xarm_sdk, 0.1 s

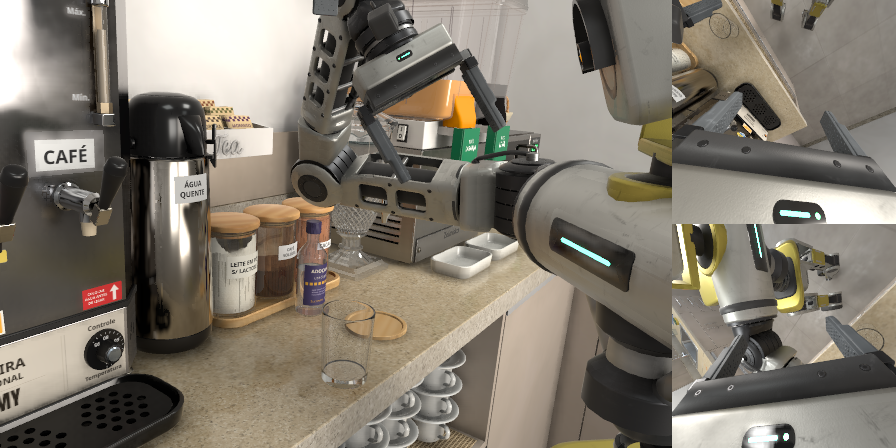R 184 -172 332, -50 32 -81, 86 4 -51, 110. L 341 -11 459, 0 0 -100, 0 100 0, 110. Camera 400 424 393, -15 -96 -25, -99 14 6
right.set_servo_cartesian([183.9, -172.1, 332.2, -147.5, -17.1, 82.0])
right.set_gripper_position(850)
left.set_servo_cartesian([341.4, -11.3, 459.3, -179.9, 0.1, -180.0])
left.set_gripper_position(850)

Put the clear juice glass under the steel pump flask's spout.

right.set_servo_cartesian([211.5, -179.4, 296.0, -153.4, -11.4, 79.5])
left.set_servo_cartesian([341.2, -11.0, 459.2, -179.9, 0.1, -180.0])
